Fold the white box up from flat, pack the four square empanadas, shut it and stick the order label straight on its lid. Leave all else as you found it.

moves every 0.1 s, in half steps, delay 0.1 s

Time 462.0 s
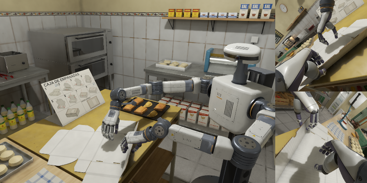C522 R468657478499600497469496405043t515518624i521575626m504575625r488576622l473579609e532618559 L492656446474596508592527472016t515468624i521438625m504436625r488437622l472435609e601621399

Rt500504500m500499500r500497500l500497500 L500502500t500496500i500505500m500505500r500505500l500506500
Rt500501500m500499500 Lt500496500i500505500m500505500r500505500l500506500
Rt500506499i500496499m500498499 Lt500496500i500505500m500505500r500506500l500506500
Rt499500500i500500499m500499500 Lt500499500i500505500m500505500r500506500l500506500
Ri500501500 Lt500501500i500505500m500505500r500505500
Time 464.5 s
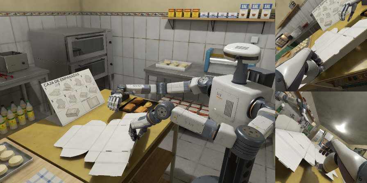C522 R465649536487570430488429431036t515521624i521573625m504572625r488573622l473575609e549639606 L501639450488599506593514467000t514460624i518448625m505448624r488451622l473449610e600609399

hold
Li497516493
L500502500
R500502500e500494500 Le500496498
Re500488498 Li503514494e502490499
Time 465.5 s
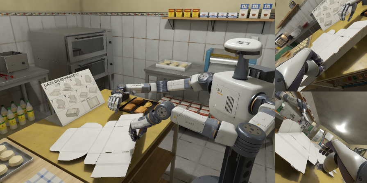C522 R465649536487570430488429431036t515521624i521573625m504572625r488573622l473575609e550633605 L501640450488599506593514467000t518460624i524447626m505449624r488452621l473449610e601605398

Re501486496 L500498502t498475488i494516492r500502499
hold
hold
hold
hold
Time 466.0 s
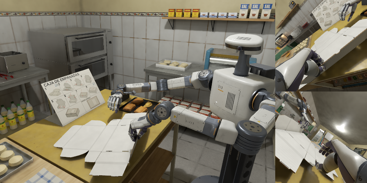C522 R465649537487571430488429431036t515521624i521573625m504572625r488573622l473575609e550631604 L501640450488599506593514467000t517460624i522447625m505449624r487451621l473449610e601603398

R509526496500504500500e512522503
R516552492500506500500e523538506 Lt498476489r501505498
R516562485500506498500
R510550476500506500500
R498530456
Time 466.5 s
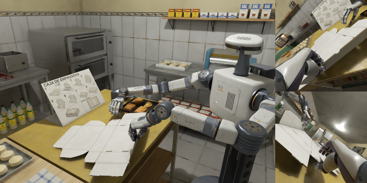C522 R468659534485571431485429431036t515521624i521573625m504572625r488573622l473575609e554638605 L501640450488599506593514467000t517460624i522447625m505449624r487451621l473449610e601603398

R489512442 L502502499
R488502446 L505512497501500502500
R493500461 L507526498502500507500
R494498480 L509544498504500511500
L513556499503500513500
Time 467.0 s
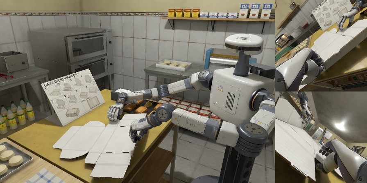C522 R466662522484571431484429431036t515521624i521573625m504572625r488573622l473575609e551640598 L501643450484598507593517467000t517460624i522447625m505449624r487452621l473449610e603607396

L515562497503500513500
L513558497503500513500t497476489m500504498
L509536498502500509500
hold
L500502500
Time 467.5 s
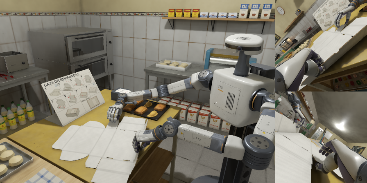C522 R466662522484571431484429431037t515521624i521573625m504572625r488573622l473575609e551641597 L504656449474596510590528467000t517460624i522447625m505449624r487452621l473449610e609616393

hold
Ri500495500m500495500r500495500l500496500 Lt497482492i498513494m500503498r501503498
R495498495505498497500 Lt499494498i499504499m500501500r500501500
R490496491509496496500i500495500m500495500r500495500l500496500 Lt500501500i500499500m500499500r500499500l500499500
R490496491509494496500i500495500m500495500r500495500l500495500 Lt500503500i500497500m500496500r500497500l500496500
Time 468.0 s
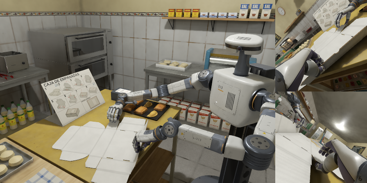C522 R465662521486573433484432429032t515521624i521568625m504568625r488568622l473572609e549639596 L504656449474596510590527467000t517462624i522446626m505448624r487451622l473449610e608616393

Ri500495500m500495500r500495500l500495500 L500498498t500504500i501495500m500494500r499493501l500495500e500492498
R498502500502498499500i500495500m500495500r500495500l500495500 L507478498t498517500i501485500m500485501r499478500l500482500e504480493
R501502504i500495500m500495500r500495500l500495500 L512454503t498521500i499477500m500481502r500474500l500476500
R503502505i500495500m500495500r500495500l500495500 L499454522499496494500t498516500i499482499m500484501
R503504505i500495500m500495500r500495500l500495500 L477468546497492487500i498491500m500489501l500489499
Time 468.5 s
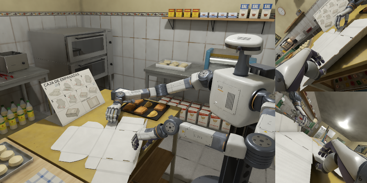C522 R465662521488575435485434427025t515521624i521561626m504560625r488561622l472564609e548638595 L505649450476597509591526468039t515481624i522425626m504429625r487426622l473425610e608611393

R499504506i500495500m500495500r500495500l500495500 L451486568494488482500
R499506506i500494500m500495500r500495500l500495500 L438500580493486478500
R499504506i500494500m500495500r500494500l500495500 L435510581491484477500l500499500
R501504504i500494500m500495500r500495500l500494500 L444520573493486480500e428480612
R501502502t500509499i500497498m500499499r500495500l500494500e501496504 L461544552495490486500
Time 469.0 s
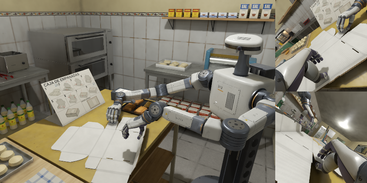C522 R465663523488575435485434427017t515522624i521553626m504553626r488553622l472557609e548639595 L492649468493600502597508478044t515483624i521424626m504424626r487423621l473421609e587605418

R501502502t502519496i499493496m500498498 L477568525
Rt503527492i499490494m500496497 L490576508
Rt503525491i499489494m500495497 L498568500
Rt502521492i499484493m501491496r501494497l500497500 L500552500
Rt502520493m501490496 L500538502500500500500
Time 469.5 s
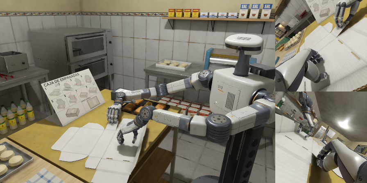C522 R465663523488575435485433427001t516534622i520550624m504552624r487550622l472552609e548638595 L488665473497600501598503481044t515483624i521424626m504424626r487423621l473421609e584613425

Rt502520493 L500526500
Rt502522492i499484493m500490496
Rr501496498 Lt502499501
hold
R496506499503500497500
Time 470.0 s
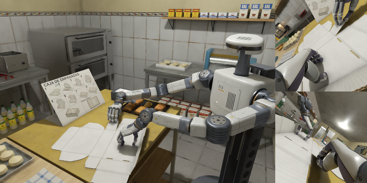C522 R465662523487574434486433427000t515533623i520548624m504550625r488548621l472549609e548638595 L489666473497600501598503480044t514483624i521424626m504424626r487423621l473421609e584613426

R491492494513500491500
R489476487521498482500t503523491r500498499 Lt503499501
R486468480527498480500
R485468476532498479500t502525491i499484493m501490495
R484470472536496478500 Lt503499501
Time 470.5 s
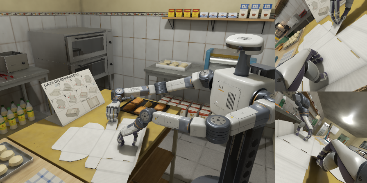C522 R464658520497584446480446418000t515534623i520547624m504548625r488548621l472549609e542629591 L488666473498600501598502480044t514483624i521424626m504424626r487423621l473421609e584613426

R484476465539496476500
R483482461540494477500
R485486459542492479500t503526489m497491495
R496490464534494494500 Lt504499501
R510492474526498510500
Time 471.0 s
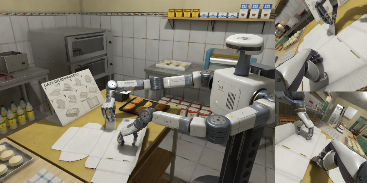C522 R462653512516596479478482404000t515533624i520546624m508546624r488547621l472549609e533614570 L488666473498600501598502480044t514483625i521424626m504424626r487423621l473421609e584613426

R524494487517500525500e511498573
R533496489509500531500 Lt503498500
R542500489506500534500
R544504486506498536500m498490494
R546510486505498530500 Lt504494500
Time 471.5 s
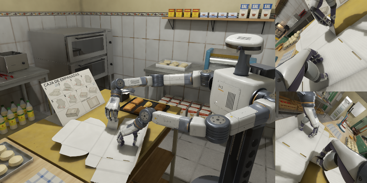C522 R469652509490599492481490402000t515534623i520546624m507546624r488547621l472549609e538614590 L488666473498600501598502480048t515487625i521424626m504424626r487423621l473421609e584613426

R546516486503498523500
R546524486501498513500m501493496 Lt503491500
R544534488 Lt503490499
R538544488 Lt504490499
R531552491499500494500m499491495r500499500 L496526499t504490499
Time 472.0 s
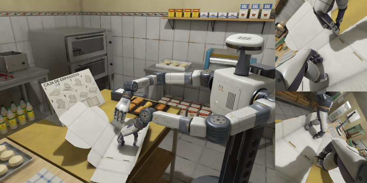C522 R479654507474596494484490402000t513534623i520546624m506546624r488547621l472549609e542615598 L489666473498600501598502480047t515486625i521424626m504424626r487423621l473421609e584613426

R520556494 Lt504490499
R509556498 Lt503490499
R500554502499498494500t506526490 Lt503490499
R493556504
R489550504m499490494
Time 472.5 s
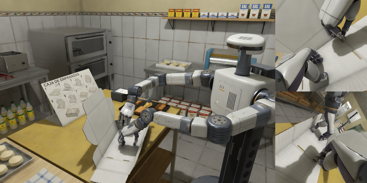C522 R485661505476597493484489402000t514534623i520546624m507546624r488547621l472549609e543618599 L490666473498600501598503480043t516482624i521424626m504424626r487423621l473421609e584613426

hold
hold
Rt505526489m501494497 Lt502496501m499500500
Lt501497501
L494524499
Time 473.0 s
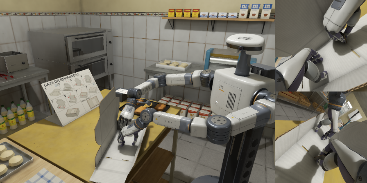C522 R484664505476597493484489402000t515534623i520546624m504546624r487547621l472549609e543619599 L489666473497600501598503480040t516479624i521424626m504424626r487423621l473421609e584613425

R492518500 L495526495t501498501 B500500498
R491518494 L496526489500498502500t500499501 B500500496
R493518488500498498500m501492496l501499499 L500526484 B500500494
R494518484500496498500 L501526480500496500500t500500501 B500500492
R494518480 L500526473500494500500 B500500490
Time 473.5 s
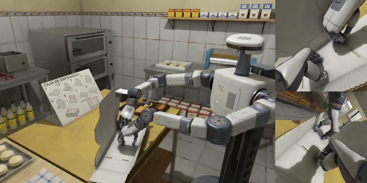C522 R484664505476597494484490402000t515534623i520546624m504546624r487548621l473549609e543619599 L489666473497600501598503480040t516479625i521424626m504424626r487423621l473421609e584613424

R493518476499496496500 L503526470t500502501 B500500489
R494518472501494496500e489500477 L504528466498494501500t499502500 B501500487
R496518466500494498500i499485492m501493496l499500500 L505528462498492500500t499503500 B501500485
R495518462500494498500 L506528458500492500500t498504500 B500499484
R495518460499494498500 L507526452500494502500 B500499483
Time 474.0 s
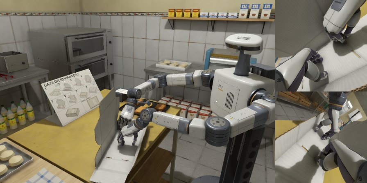C522 R484664505477597494484490402000t515535623i520547624m502547624r487548621l472549609e544619598 L489666473497600501598503481042t516481624i521424626m504424626r487423621l473421609e582613422

R496518458499492498500t505525490m502493497l501499500 L510526451500492502500t499504500e522502458 B500500481
R497518454500492498500 L511526447500492500500 B500500480
R498518450500492498500 L513526446500492500500 B500500478
R498518448500492498500 L513526444498490500500t498505501 B501500478
R498518448500490498500 L514526442498490500500 B500500477
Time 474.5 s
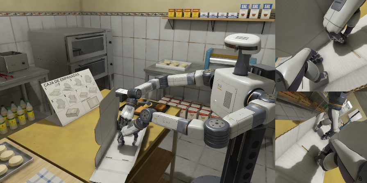C522 R484664505476597494484490402000t515535623i520547624m502547625r487548621l473548609e546621596 L489666473497600501598503481042t516481624i521424626m504424626r487423621l473421609e579613417

R497518446499490498500 L512526439500490500500t498506501 B500499477
R499518444499490498500i498483492m503492495l499500500 L515526438500490500500 B500500476
R499518442500490498500 L515526438498490500500t498507501 B501500475
R499518442501492496500t504524490m502491494e484498453 L515526436498490500500 B500500475
R500518440501490496500i498484492m498488493 L515526436500490500500e529504456 B500499475
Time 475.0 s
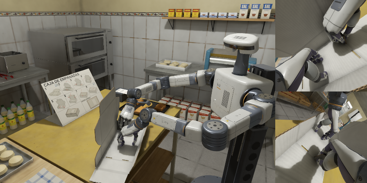C522 R484664505477597494484490402000t516535623i521547624m506547624r487548621l472549609e549621594 L489666473497600501598503481043t516481624i521424626m504424626r487423621l473421609e576613414

R501518445499490498500 L515526438500490500500t497507501e529504457 B500500476
R499518444499490498500m502491495l500499500 L515526438498490501500e531504456 B501500476
R499518444500490498500 L515526438498490501500e528506459 B500500477
R499518444500492498500 L515526438498490500500t497507501e533506456 B500499477
R498518448500492498500 L514526440500492500500t497508501e530506460 B500500477
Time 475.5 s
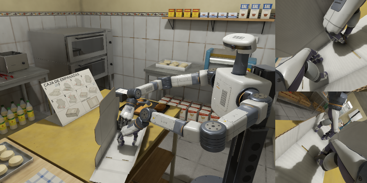C522 R484664505477597494484490402000t515535623i520547624m503547625r487548621l471548609e552621591 L489666473497600501598503481042t515481624i521424626m504424626r487423621l473421609e573611410

R499518452499492498500 L513526444500492500500 B501500479
R497518454499492498500 L513528446498492500500 B500500480
R496518456500492498500 L512528449498492500500t497508500 B500500481
R498518458500494498500 L512528451498492500500 B500500482
R497518462500494498500 L511528453498492500500 B500500483
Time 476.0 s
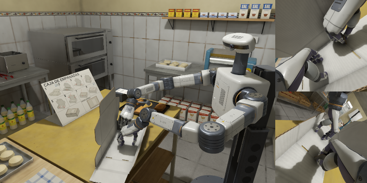C522 R484664505477597494484490402000t515535623i520547624m503547625r487548621l472548609e555621588 L488666474497600501598503481043t515482624i521424626m504424626r487423621l473421609e571611408

R496518466499494498500 L510526459498494500500 B500500485
R497518470499496498500 L509526463500496500500t496509501 B500500487
R495518476500496498500 L508526467500496500500 B500500488
R494518480500496498500t503524491i499483492r500499500l501499499 L507526471498496500500 B500500490
R495518485 L506528475498496500500 B500500492
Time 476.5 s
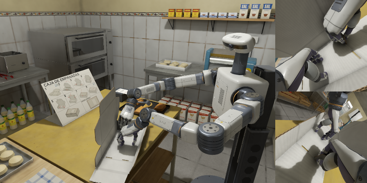C522 R484664505477597494484490402000t515535623i520547624m503547625r487548622l472548609e557621585 L488666474497600501598503481043t515482625i521424626m504424626r487423621l473421609e570611407

R495518488 L503528480 B500500494
R493518494499500498500 L502528484t497510500 B500500496
R492518498
hold
R493518502
hold
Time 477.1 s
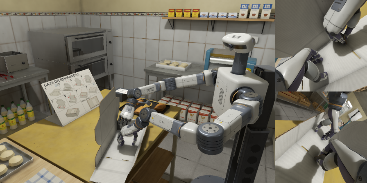C522 R484664505477597494483490402000t515535623i520546624m503547625r487548622l472548609e557621584 L488666474497600501598503480044t515482624i521424626m504424626r487423621l473421609e570611407

hold
R494504499500500500500 L494504499500500500500
Re500504502 Lt497510500e500504500
Re498510501 Le500510498
Re498516501 Lt501497500e501514496
R500506502e498518501 Lt501496500e501518496
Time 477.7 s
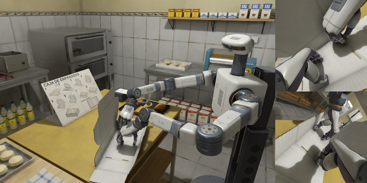C522 R483664505476597494483490402000t515534623i520546624m503547625r487548622l472548609e557622585 L488666474497600501598503481051t513490624i521424626m504424626r487423621l473421609e570613407

Re498520501 Lt502495500e501520496
Ri499484492m502490494l500499500e498520501 Lt502494500e499522496
Re498520501 Lt502493500e499524498
Re498520501 Lt502492500e500520498
R498508500e498520500 Lt502491500e499520498
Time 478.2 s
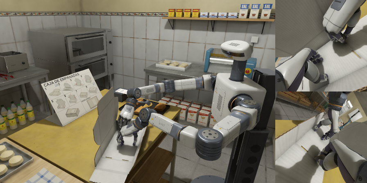C522 R483664505476597494483490402000t515535623i520547624m504547625r487548622l472548609e556626585 L488666473497600502598503480048t514487624i521424626m504424626r487423621l473421609e570618406

Re498520500 L498504500500500500500t502492500e499522498
R498510500e498520500 L498506500t502492500e499522498
Re498518500 Le500516500
hold
Rt503524490m501489493 Lt501494499
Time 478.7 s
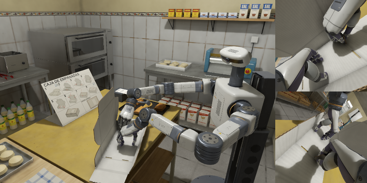C522 R483664505476597494483490402000t515535623i520547624m504547625r487548622l472548609e556630585 L488666473498600501598503481043t515482625i521424626m504424626r487423621l473421609e569622406

hold
Lt501496499
Lt500498500
Rt502523491i499486494 L498504501t500500499i500499500m500499500r500499500l500499500
R498520500499500498500t502519493i499489495m501490494 L498482500t500514501i500487500m500487500r500487500l500488499
R494534499t501516495i499490496m501491495 L497450495t500517500
R494538501499500498500t501514495i499493497m501492495r500500501 L491436475499500504500
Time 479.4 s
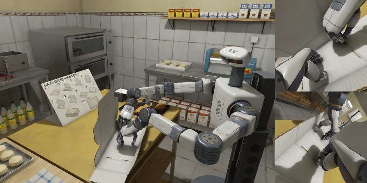C522 R483664504477597494483490402000t515534624i523546624m506546624r487547622l472547609e556630585 L488661473497600501598503480060t516489625i521414626m503414626r487413622l472411609e569620406

R496542501t501516495i497493497m499497499r501498499l501501500 L483452449499500506500
R496542501t502515495 L473480422501500506500t499502500
Rt502514496 L468502402502502507500
Rt502513496 L466510391502502509500e541508458
Ri499493497r500499499 L467510389502500509500e537506464
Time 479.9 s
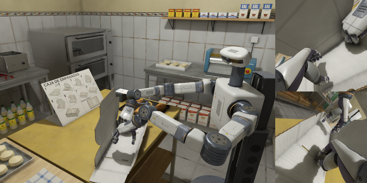C522 R483666505477597494483489402000t514534623i521547624m504547625r488547621l473549609e556631584 L483654455491600502597509480070t515496624i521411626m503411626r487410621l472409608e577620398

Rm500497498 L466512391502500509500e534508471
L464512391504500511500e531510474
L464512393504500511500
L466514393502500509500
L454516417502500509500
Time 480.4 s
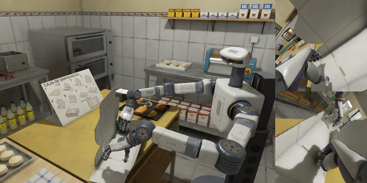C522 R483666505477597494483490402000t514534623i522546624m504547625r488547621l473548609e556631584 L475656426482598504596519480070t515496624i521411626m503411626r487410621l472409608e584622392

L437518446502500509500
Rt502512497 L420520483501500506500
L407522511499500506500
L429520539499500504500
L472518557
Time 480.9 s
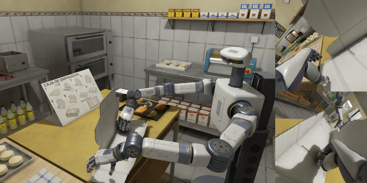C522 R483666505477597494483490402000t514534623i522546624m504547625r488547621l473548609e556631584 L457660419476597506595525479070t515496624i521411626m503411626r487410621l472409608e571626404

L508514560e511492490
L531510553e527490472
L545506533
L554506513
L556506507
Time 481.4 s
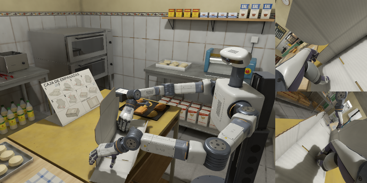C522 R483666505477597494483490402000t514534623i522546624m504547625r488547621l473548609e556631584 L464661431475597505595526480070t515496624i521410626m503411626r487410621l472409608e578625397

L555506519
L547504534
L539504544i501502500
L526504554
L514504561
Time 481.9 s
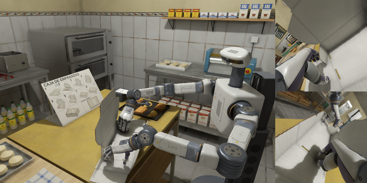C522 R483666504477597494483490402000t514534623i522546624m504547625r488547621l473548609e556631584 L478661440475597505595526480070t515496624i520410625m503411626r487410621l472409608e585625392

R496532501 L499506566i501502500
L484506566e470496524
L470506559
L457504551
L463504534i501499500
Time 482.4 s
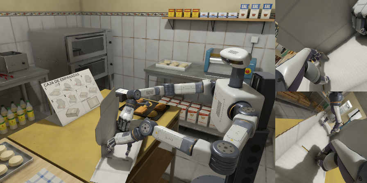C522 R483666504477597494483490402000t514534623i522546624m504547625r488547621l473548609e556632584 L476661454475597505595525480069t515496624i521413625m503411626r487410621l472409608e576625399

L480504514m501499500
Li500499500
Li499499500
Rt502513496 Lm501497500
R496532501t503521492i498489495m501494497r500498499 L507504487m501497499
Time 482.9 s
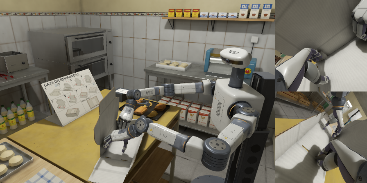C522 R483666504477597494483490402000t514534623i522546624m504547625r488547621l473548609e556632584 L473661457475597505595525480069t515496624i521411625m504412626r487410621l472409608e574625401

R494532499t504526489i497486493m501493496 L526504467m501496499
L531504448
R494532499500500498500 L522506442m500499500
R494526499t504526490r501497499 L507508438m499501501
R496516499 L493506437
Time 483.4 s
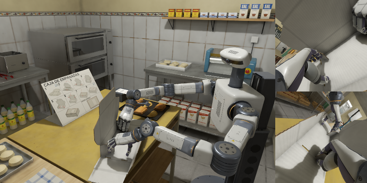C522 R483666504477597494482490402000t515534623i522546624m505547624r487547621l473548609e556632584 L479661447475597505594526480071t515496624i521411625m505409625r487410621l472409608e584625393

R496510499e500496500 L485506424500500500500m499502500e522494485
R496502499 L484502414m500501500e525492483
R498500500 L492500404501500502500e529494480
L501498402
R500506498 L532498417501500502500
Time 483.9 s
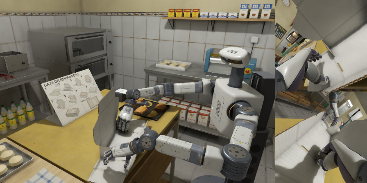C522 R482665504478597494483490402000t515535623i522547625m505547625r488547621l473548609e556630584 L477661425474596506594527480070t515496624i521411625m504410625r487410621l472409608e591624388

R500512498 L569502444501500504500
R500516500 L595504465
R500520500 L605506474500500502500
R500526500 L607508474501500502500
R500530500 L605510474
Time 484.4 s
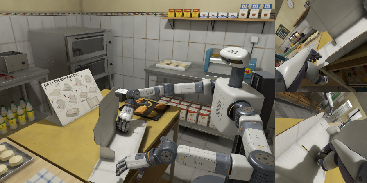C522 R482666504477597494483489402000t515535623i522547625m505547625r488547621l473548609e556631584 L498662412471595506593530480070t515496624i521411625m504410625r487410621l472409608e616622378

R500532500 L572508482502500500500
L528506494
hold
hold
hold
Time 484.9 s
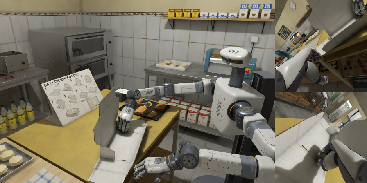C522 R482666504477597493483489402000t514535623i522547625m505547625r488547621l473548609e556631584 L511662409470595507593531480070t515496624i521411625m504410625r487410621l472409608e626621376

hold
hold
L492506498
L490506498
hold
hold
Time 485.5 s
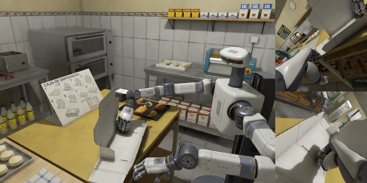C522 R482666504477597493483489402000t514535623i522547625m505547625r488547621l473548609e556631584 L510663409470595507593531480070t515496624i521411625m504410625r487410621l472409608e625621376

hold
L495504530
L490504559
L472504559
L452502538
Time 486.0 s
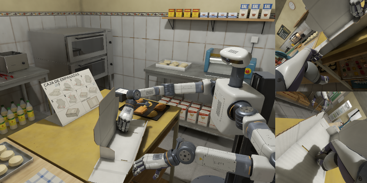C522 R482666504476597493483489402000t514535623i522547625m505547625r488547621l473548609e556631584 L508663418470595507593531480070t515496624i521411625m504411625r487410621l472409608e621622377

L444498528500502500500
L443494525e446502512
L447490535499500498500
L451488544498500491500
L461492552497500485500
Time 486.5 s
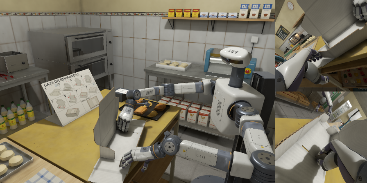C522 R482666504477597494483489402000t514535623i522547625m505547625r488547621l473548609e556631584 L495660427472596506594528479070t515496624i521412626m504411625r487410621l472409608e605623381

L472494557496500483500i501498500
L488500561495500485500
L500502560497500487500
L514508555497500487500
L525512549497500487500
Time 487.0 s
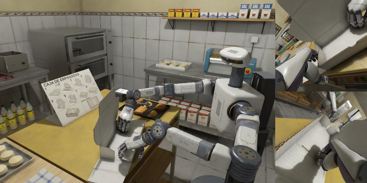C522 R482666504477597494483489402000t514535623i522547625m505547625r488547621l473548609e556631584 L495659442485599503597515479071t515496624i521410626m504411625r487410621l472409608e592623387

L535518541496500489500
L540520532498500489500
L530518520498500491500
L515512508
L496506499500502498500i500501499
